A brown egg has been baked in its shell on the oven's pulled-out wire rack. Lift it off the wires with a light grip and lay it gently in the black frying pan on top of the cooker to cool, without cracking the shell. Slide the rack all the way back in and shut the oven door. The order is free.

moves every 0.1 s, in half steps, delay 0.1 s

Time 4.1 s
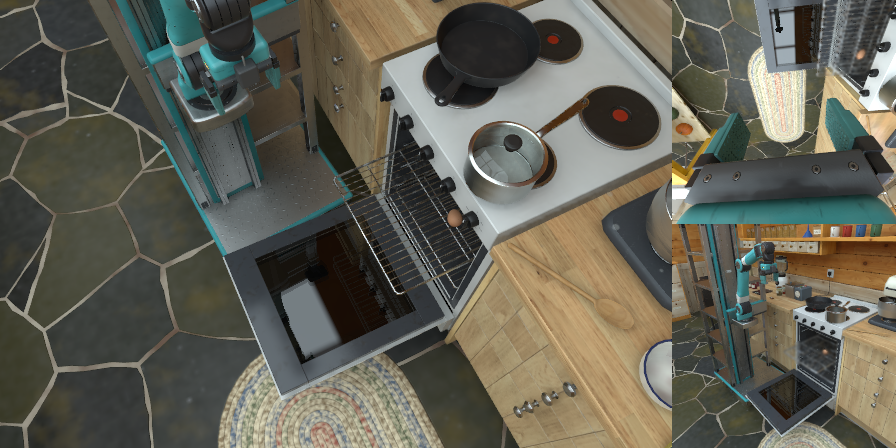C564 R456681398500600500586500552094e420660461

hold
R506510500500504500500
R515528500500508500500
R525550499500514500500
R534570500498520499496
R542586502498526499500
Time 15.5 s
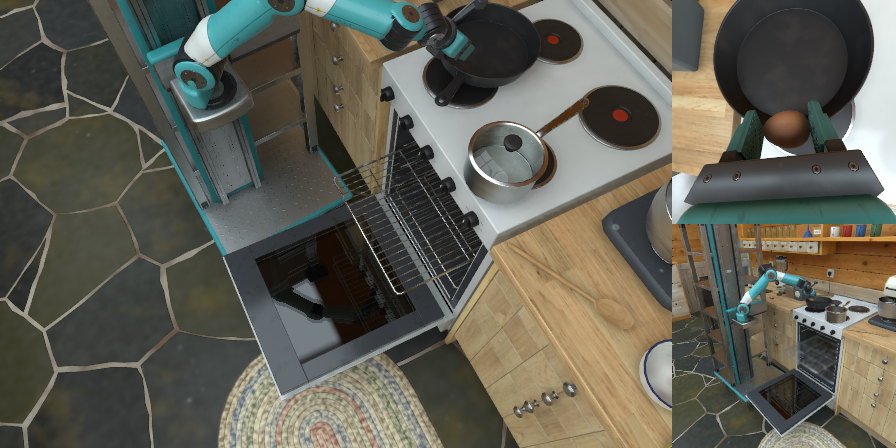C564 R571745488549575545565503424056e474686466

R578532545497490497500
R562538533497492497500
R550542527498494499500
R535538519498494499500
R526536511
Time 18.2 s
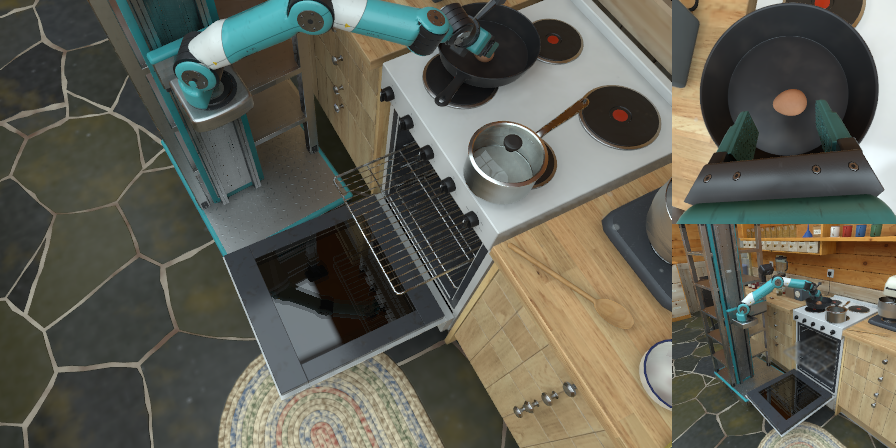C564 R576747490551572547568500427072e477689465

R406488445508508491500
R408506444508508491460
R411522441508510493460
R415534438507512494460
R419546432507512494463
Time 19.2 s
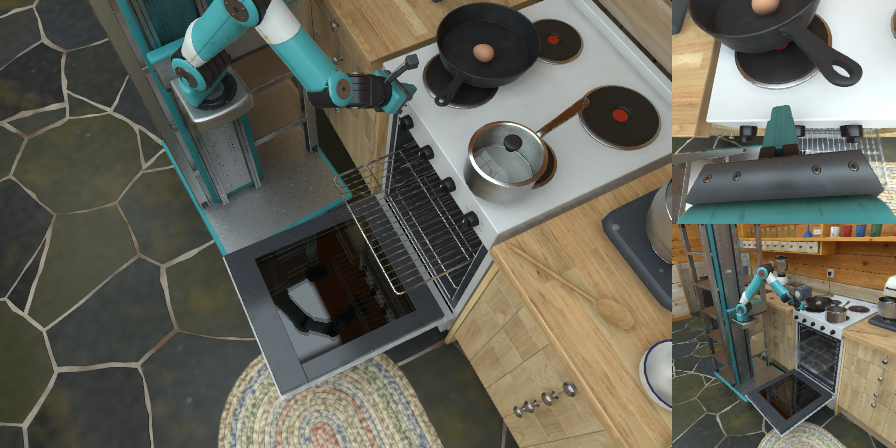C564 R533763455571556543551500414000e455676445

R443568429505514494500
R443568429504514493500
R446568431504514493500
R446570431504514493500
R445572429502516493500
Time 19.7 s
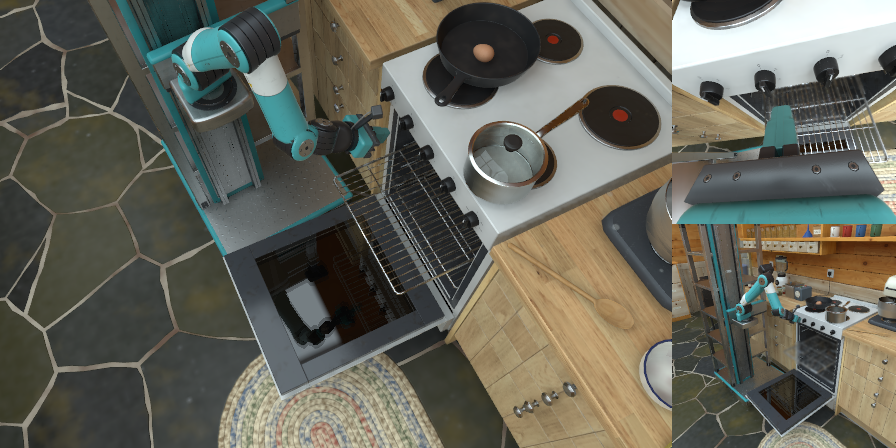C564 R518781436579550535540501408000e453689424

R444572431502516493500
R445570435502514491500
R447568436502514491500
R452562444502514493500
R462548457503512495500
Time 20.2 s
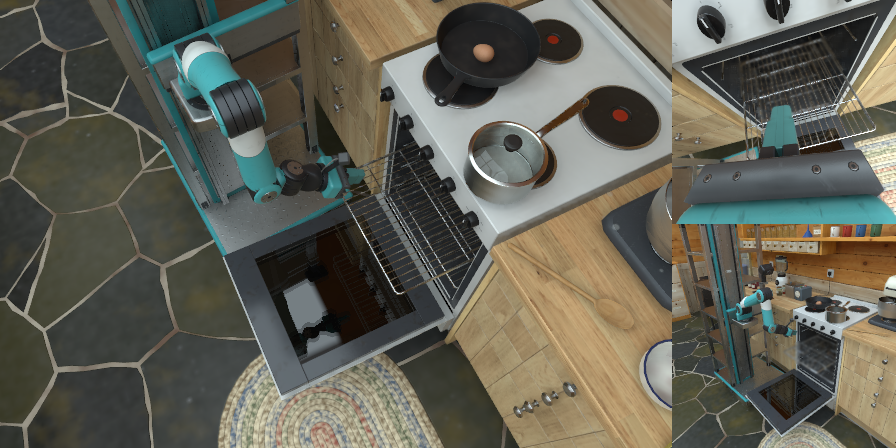C564 R505797421586544526529500404000e443710403

R471538465501510496500
R482522480
R491510492499502498500
hold
hold
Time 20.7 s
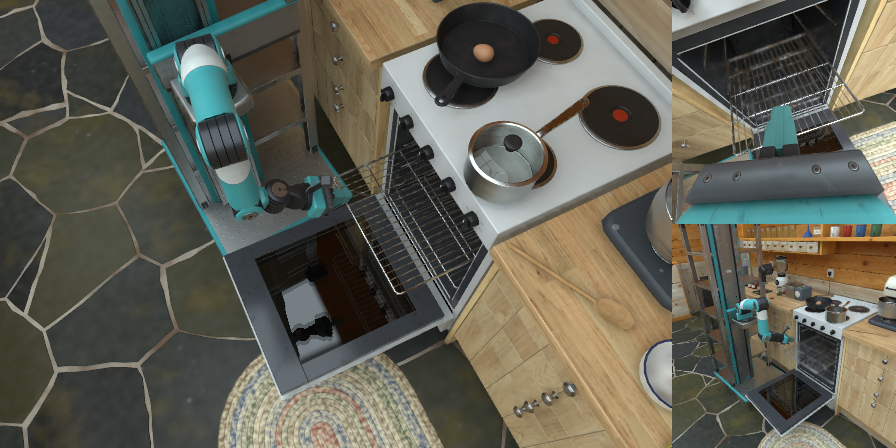C564 R499804415589540521523500403000e438717398

hold
R500502500
R500510500e500508500
R500520500e501518502
R500532500e501530502
R500538500e501538502
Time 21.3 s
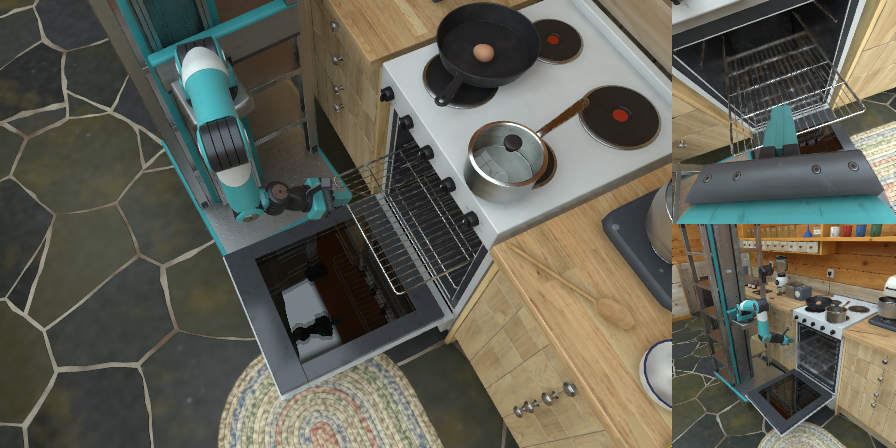C564 R499809415589541521523500403000e438721398

R500548500e502548499
R500558500e501556498
R500554500e501554498
R500550500e502550499
R500546500e500546500
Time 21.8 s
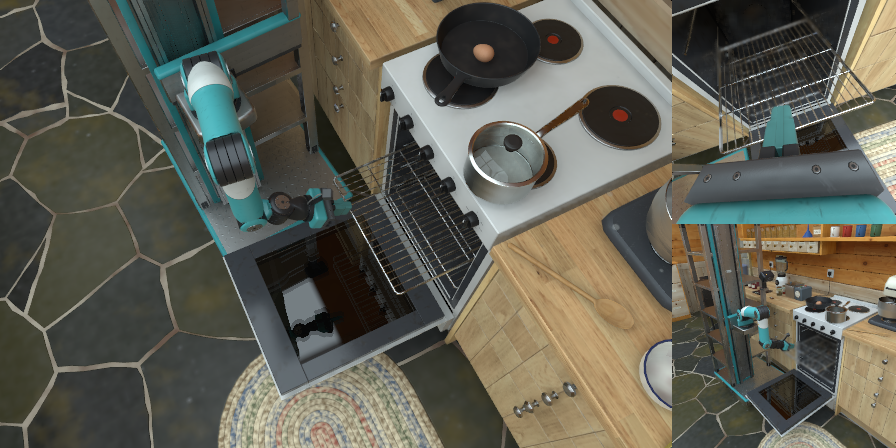C564 R499823414589541521523500403000e439735398

R500544500e500544500
R500542500e500542500
R500542500e500540500
R500542500e500542500
R500544500e500542500
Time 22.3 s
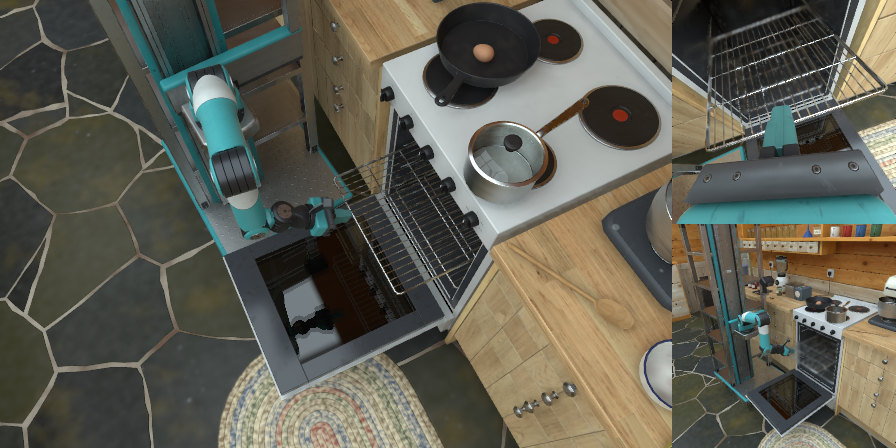C564 R499833414589541521523500403000e439746398

R500546500e500544500
R500542500e501542502
R500544500e500542500
R500544500e500542500
R500540500e500540500
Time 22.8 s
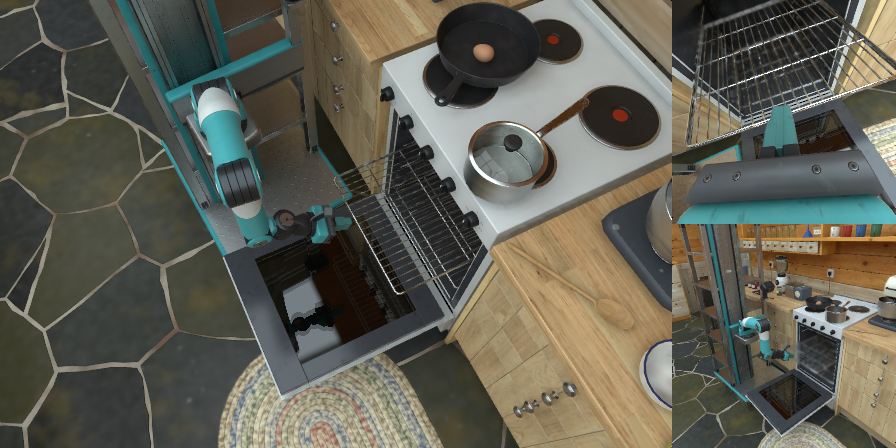C564 R499845414589541521523500403000e439758398

R500540500e500540500
R501542502e500542500
R500542500e501540502
R500534500e499534504
R500526500e499524504
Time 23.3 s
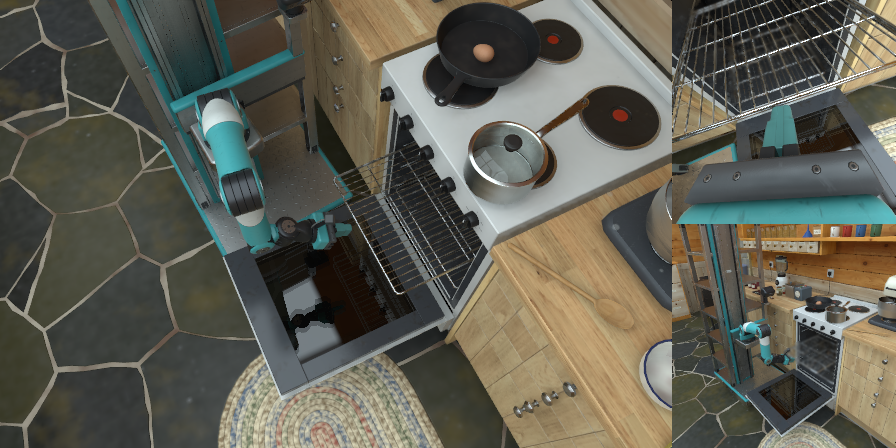C564 R499856414589541521523500403000e438769398

R500514500
hold
R500502500
hold
hold
R517500507
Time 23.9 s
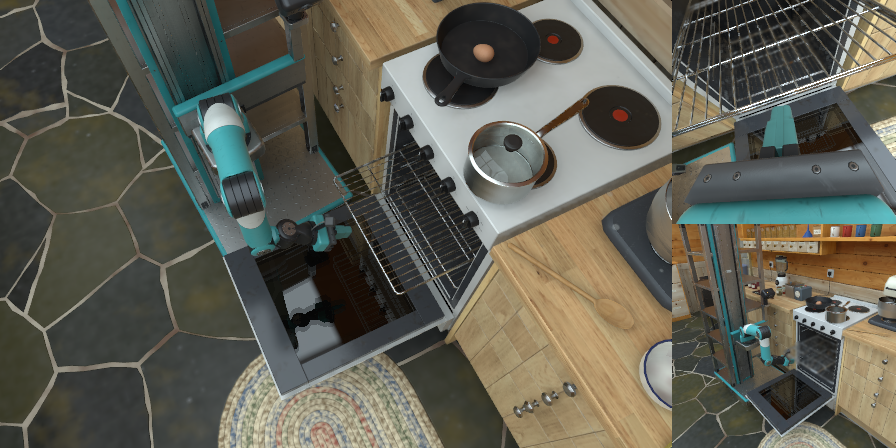C564 R499857415589541521523500403000e438770398

R532500515
R537500520
R537502518
R542502521
R551500524
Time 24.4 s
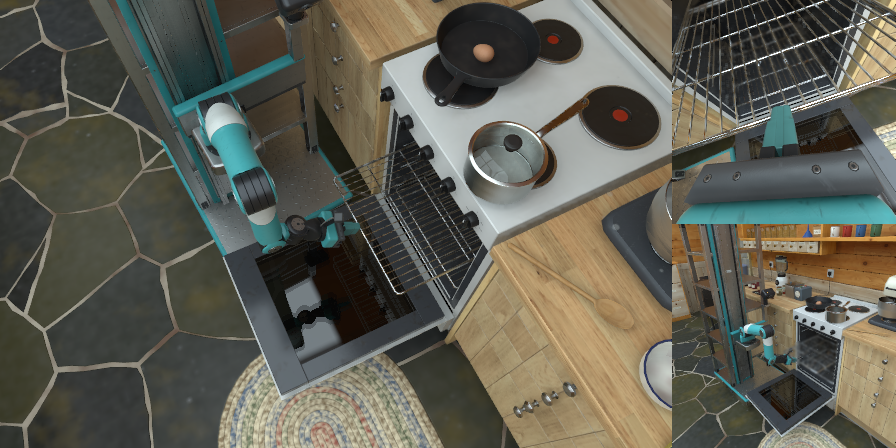C564 R509857419589541521523500403000e448771402

R564500531
R576500536
R583502540501498502500
R585502541
R584502542500500500500
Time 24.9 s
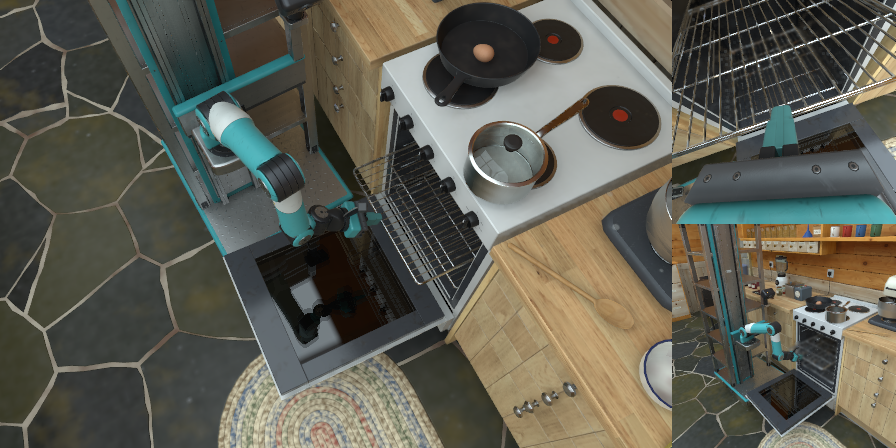C564 R526858427588541522524500403000e465770414

R584500542
R585500541
R585500541
R578500537
R569500534499500498500
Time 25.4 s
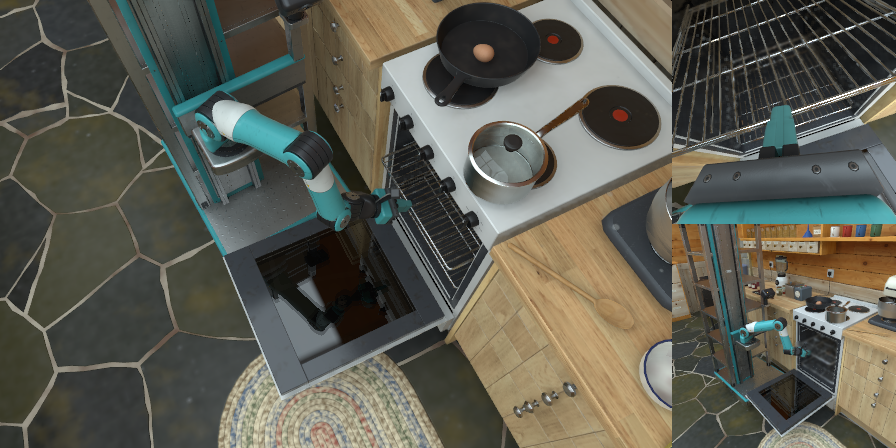C564 R548858438589541522523500403000e479770429

R556500527
R542500521
R532500515
R522502510
R512500505
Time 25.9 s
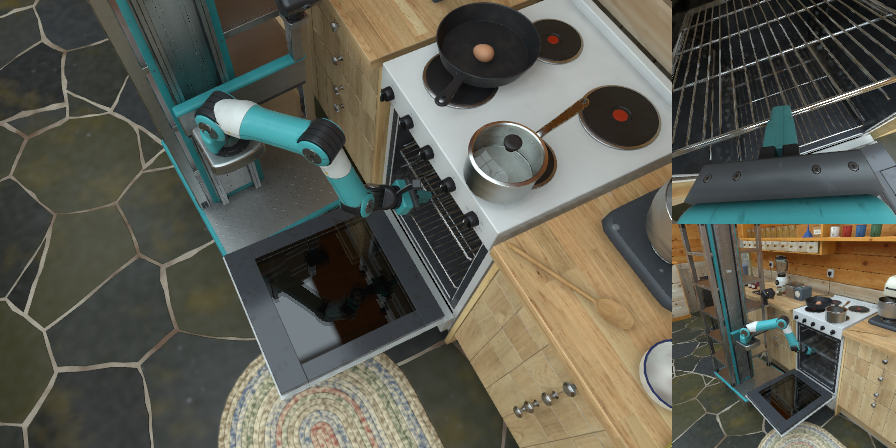C564 R561858444589540521523500403000e484772435

hold
R507500502
hold
R504500501
R490502495500500500500
R469504486501498502500
R440508474499496504500
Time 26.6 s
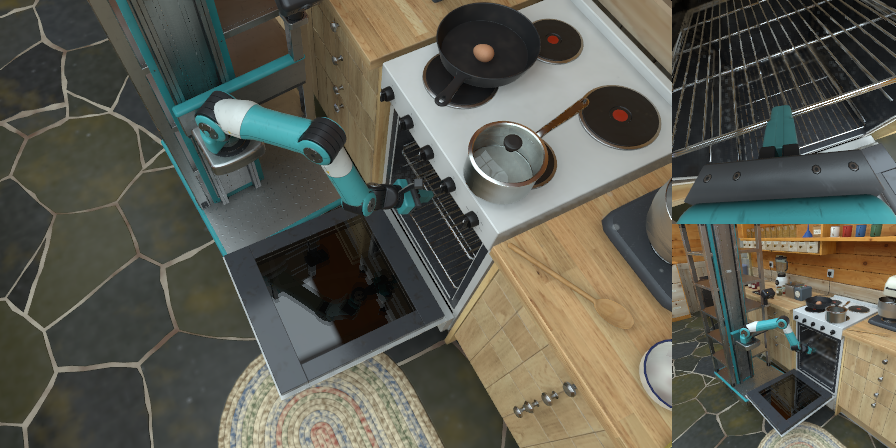C564 R559858443589541522524500403000e483771434

R420508463498496507500
R406514459498496509500
R396522460500496508500
R392528459500496508500
R395530463498496509500
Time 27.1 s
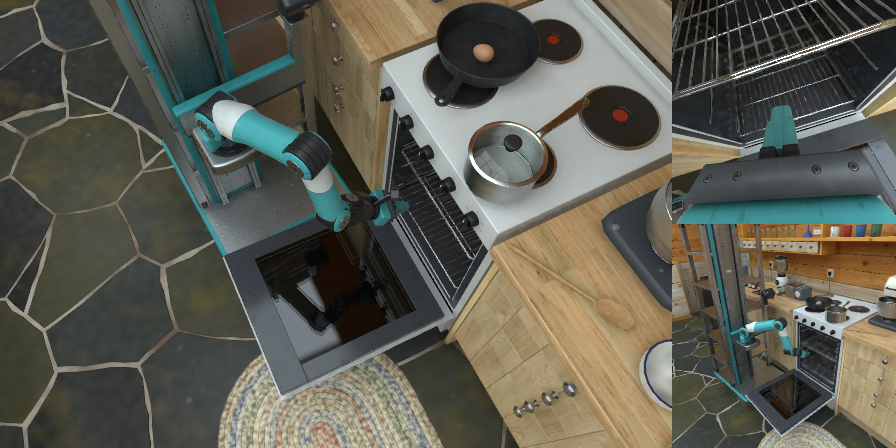C564 R536862434585547524527501404000e471771418

R395532465498496509500
R392538466498496509500
R395538469500496508500
R393540470500496508500
R395540471498496507500
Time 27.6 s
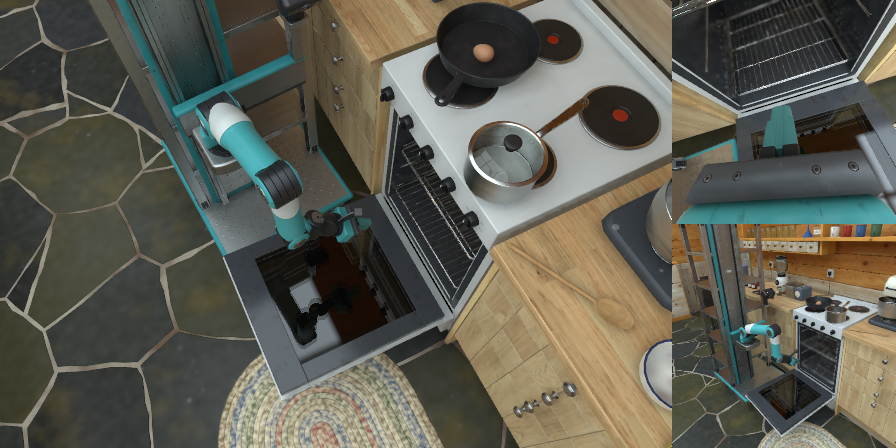C564 R508871425581553526530502405000e452776402

R393542472498496507500
R394542473498496507500
R394542473498498507500
R394544473498498507500
R397544477498498507500
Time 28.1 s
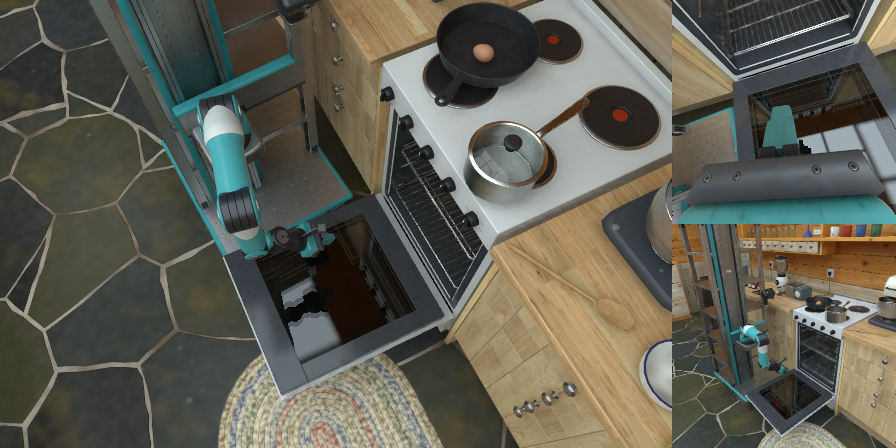C564 R480882418577558527532502405000e426784391

R394544475498498507500
R395544477498498507500
R393546476495498506500
R396548479495498506500
R397546479496498507500
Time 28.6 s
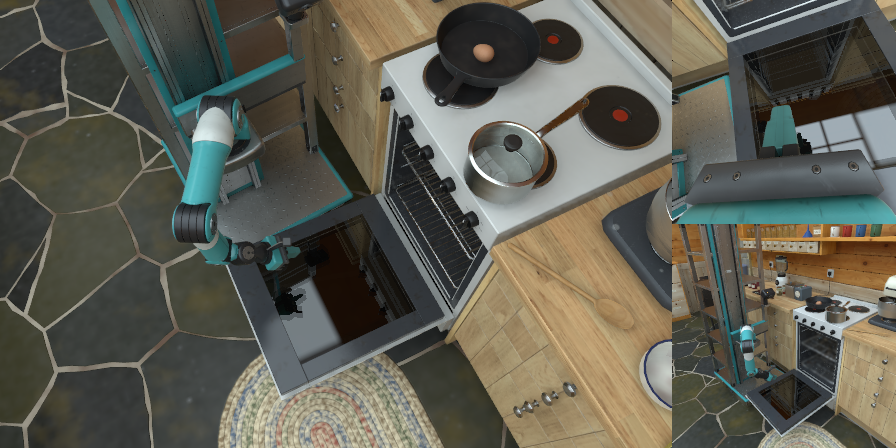C564 R452894412573562527534501406000e398791390

R396546479498498507500
R393548478496498507500
R396550479495498506500
R398552481495498506500
R396554481496498507500
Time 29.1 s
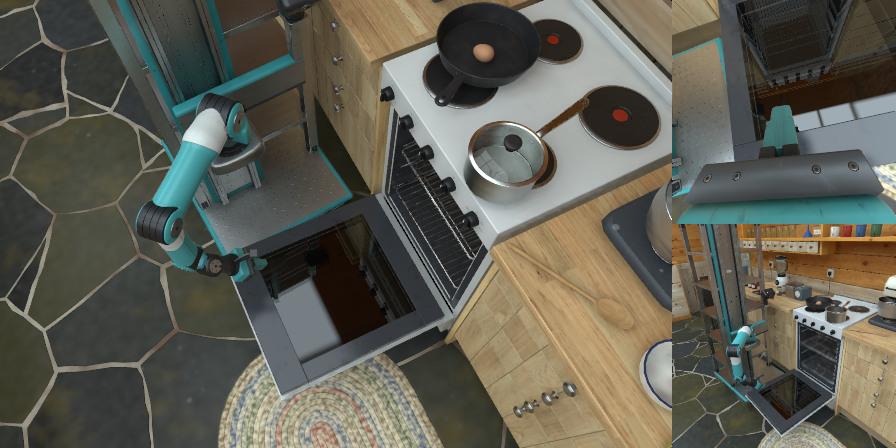C564 R425906407570567526535499406000e376800396

R401556482496498507500
R402558481494498508500
R404564481494498508500
R409570481494498508500
R426572485493498506500
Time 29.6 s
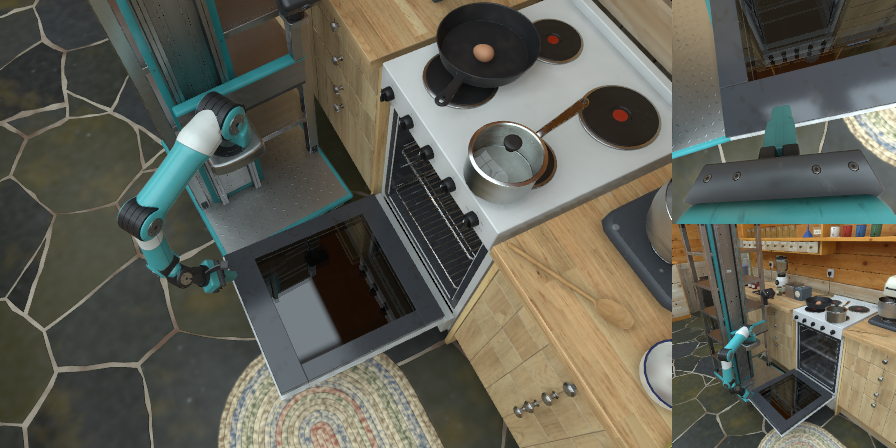C564 R399922402565572524537497407000e362813404

R441576484493498506500
R461574489496498507500
R479572492496500507500
R495570497495500506500
R509568503
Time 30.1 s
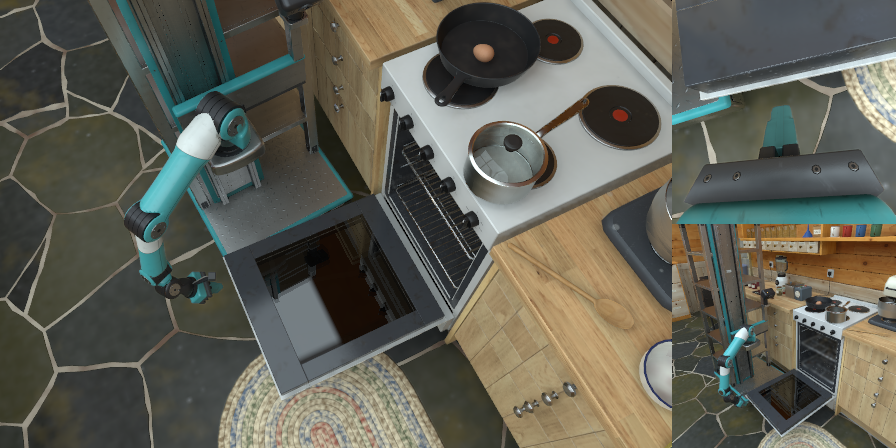C564 R387943399561576521538495408000e362832411

R524558511499500502500
R534548517
R536530516
R536520516500500500500
R532512515
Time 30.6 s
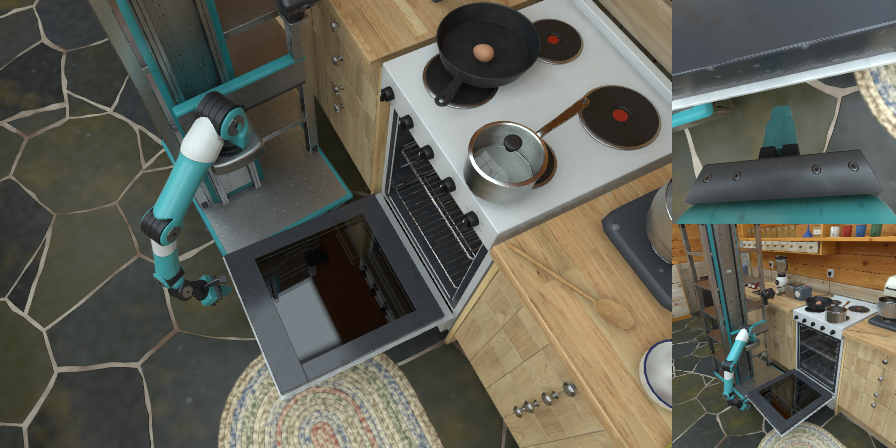C564 R394953402560577521538495408000e368842413

R527508515501500498500
R515502508
hold
hold
hold
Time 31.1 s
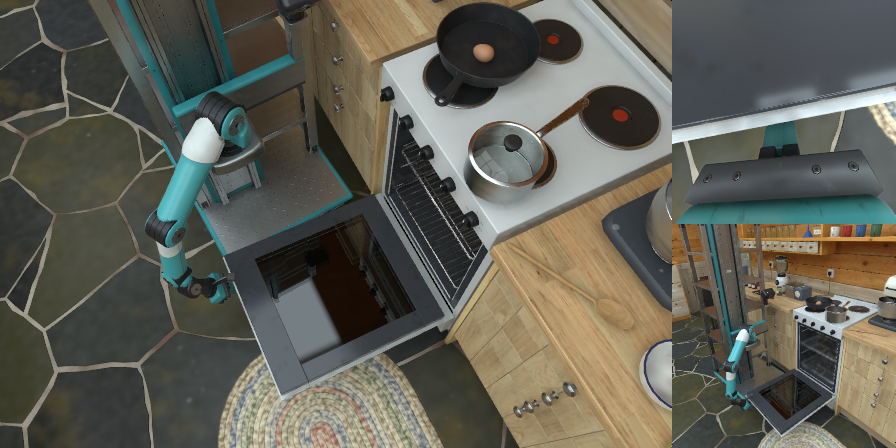C564 R399955405561576522538495408000e369843412

R502486499499498498500
R502474499497496497500
R499464498496494495500
R500460500498492494500
R505440503495488491500
R507422504492484488500
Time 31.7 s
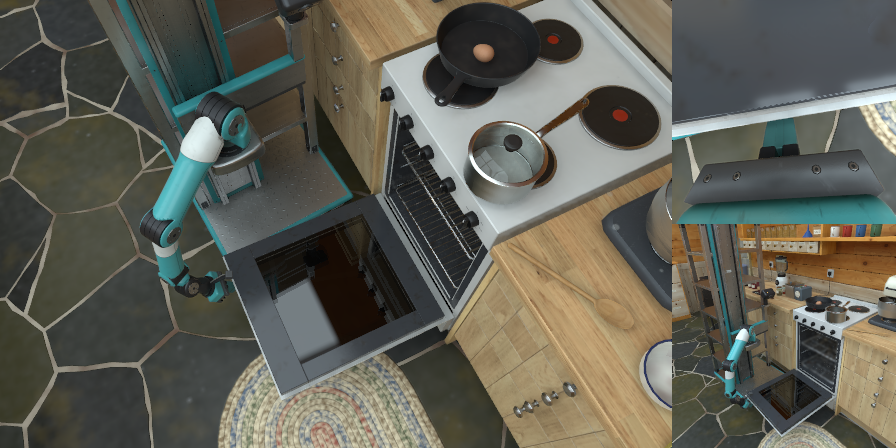C564 R398948404562575523542492410000e367834409

R510402505489480484500
R513392509487476483500
R518382511484472480500
R522382512484470480500
R527378515482468480500
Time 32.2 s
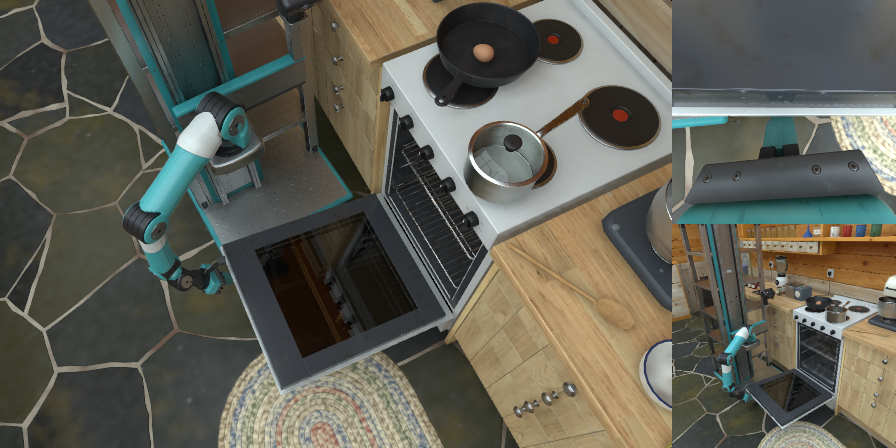C564 R402920405567570527559473424000e364810403

R532382515482468480500
R536384516481470479500
R541384519481470479500
R546386520482470480500
R550386520482470480500
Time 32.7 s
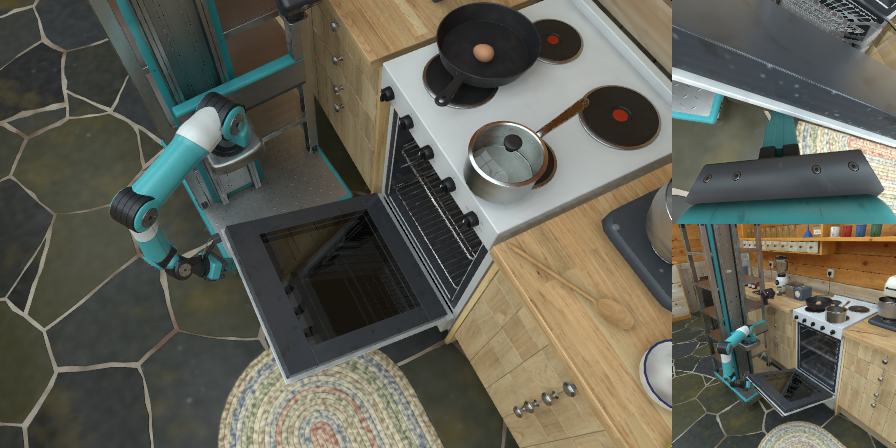C564 R410895408569566532569454445000e370784400

R553390522482470480500
R557390523480470481500
R560394526480470483500
R564396527482470482500
R566400530484470482500
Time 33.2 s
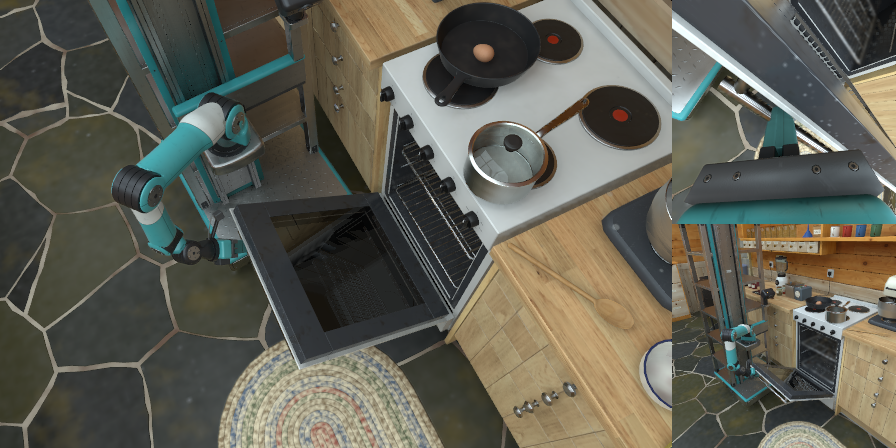C564 R424869413568563537573437474000e382761403

R568404532482468482500
R572406537482468482500
R573406541485468484500
R573410547487468483500
R572412553489468484500
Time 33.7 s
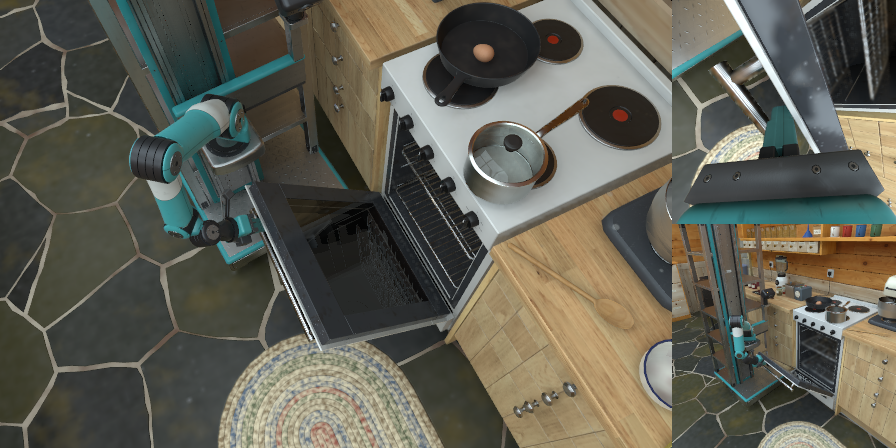C564 R441847420565562544567426506000e400741411

R572416558492472486500
R574418559495474489500
R579422560500478492500
R581426561502484493500
R585432560503488495500
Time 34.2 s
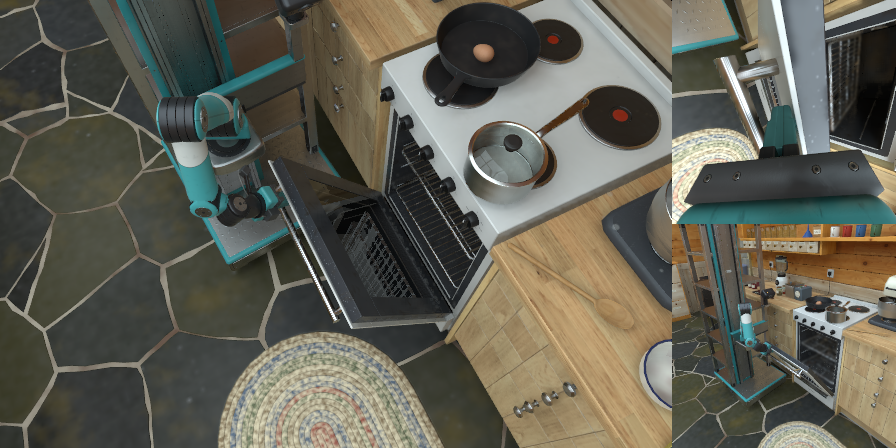C564 R460828431559562552558423525000e416727426

R590434563503492495500
R592440562503496495500
R594446564502500493500
R596452563500502494500
R598458560498504492500
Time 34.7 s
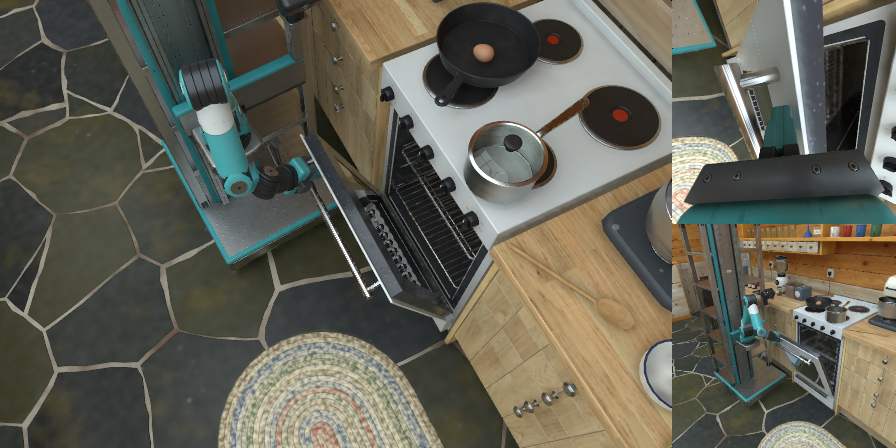C564 R485812446560561552556422526000e427720442

R599462558497506490500
R603468557497508490500
R604472554498508488500
R606476554498508488500
R598482548500508487500
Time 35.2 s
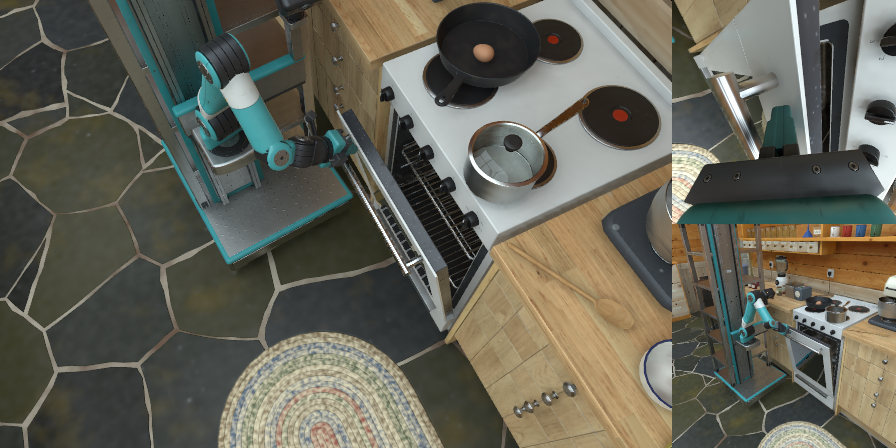C564 R508805458568558546552419525000e436718453

R587488541500508487500
R572492531500506487500
R559494524500506487500
R545496518502504491500
R534498515502504493500
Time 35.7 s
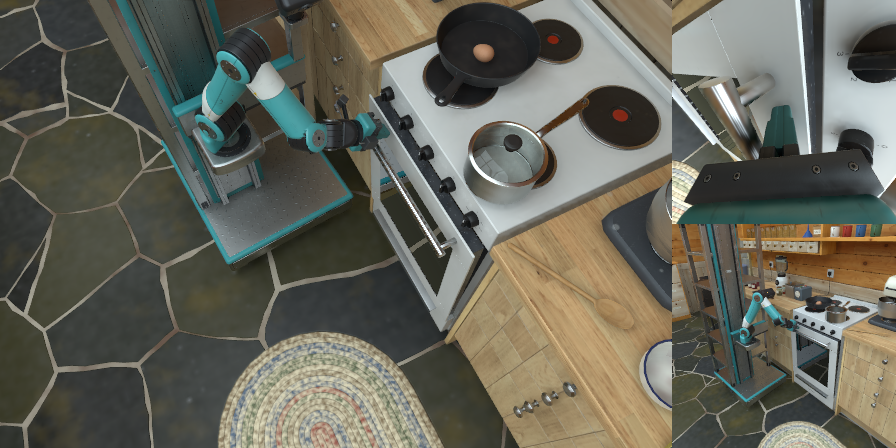C564 R527803466576550542545414522000e445721456

R526500511
R521500508501502496500
R512498505
hold
hold
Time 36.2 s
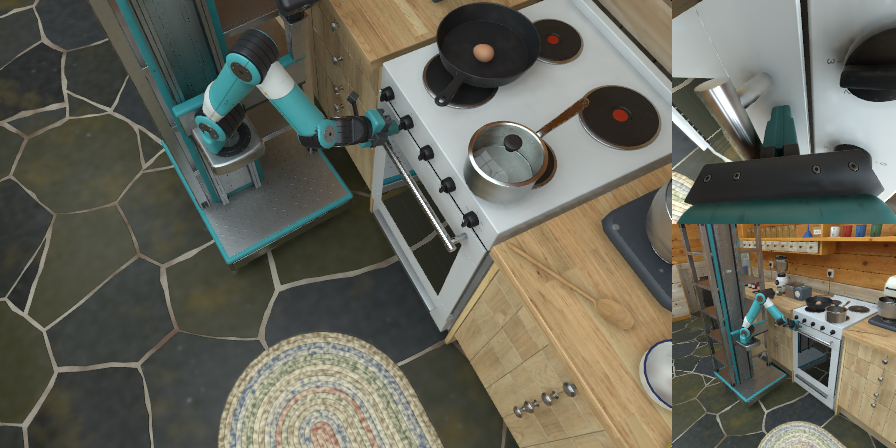C564 R532803468578547540543412520000e448722457

R490488495
R476478489
R458466479
R444456473
R431444466
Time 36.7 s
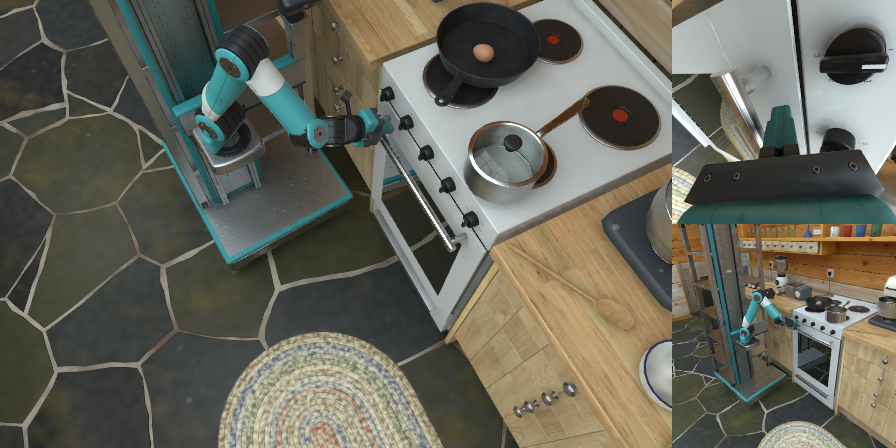C564 R524796464578547541543412520000e439718458

R427444466
R432446468
R439450470500500500540
R456464478500500500540
R466474485500500500540
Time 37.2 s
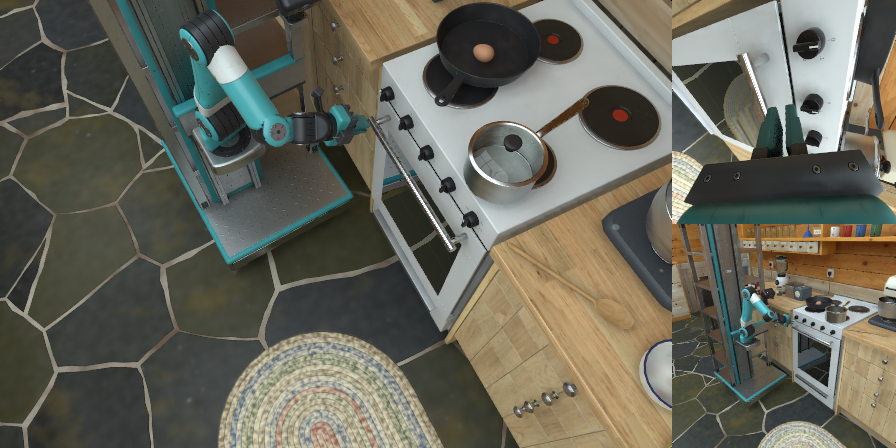C564 R508783457579547540542412520030e422713463

R483488493500500500540
R495496497500500500540
R500500500500500500525
R500500500
hold
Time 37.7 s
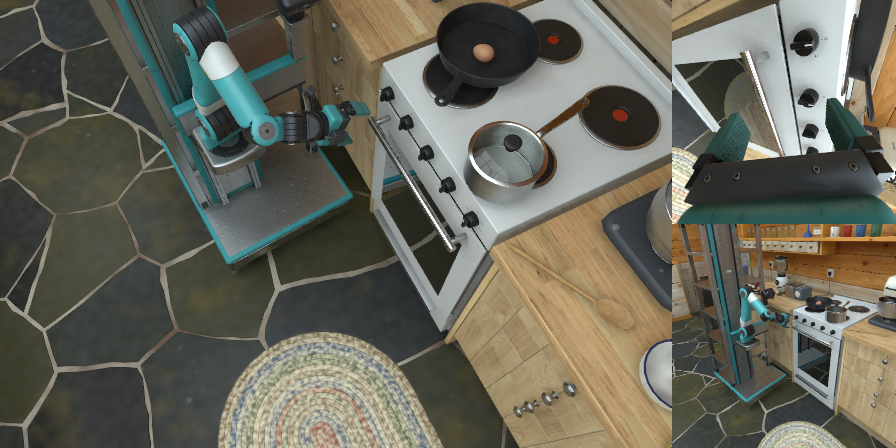C564 R505781456579547540542412520094e421713465

hold
hold
hold
hold
hold
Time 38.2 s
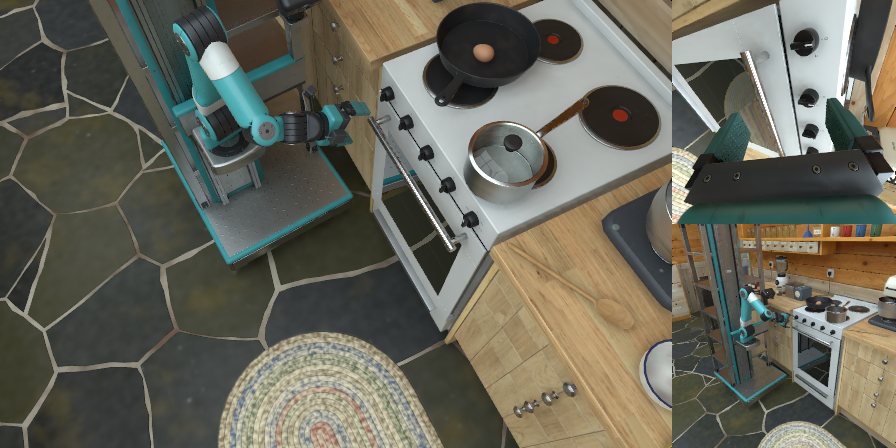C564 R505781456579547540542412520094e421713465

hold
hold
hold
hold
hold
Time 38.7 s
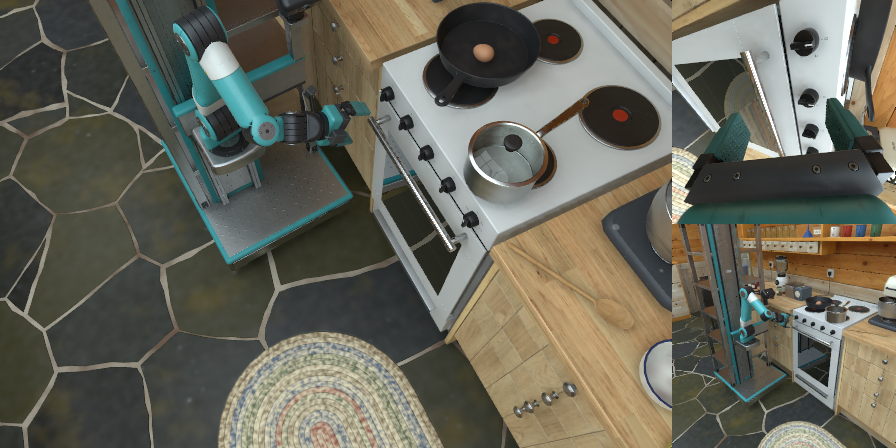C564 R505781456579547540542412520094e421713465

done
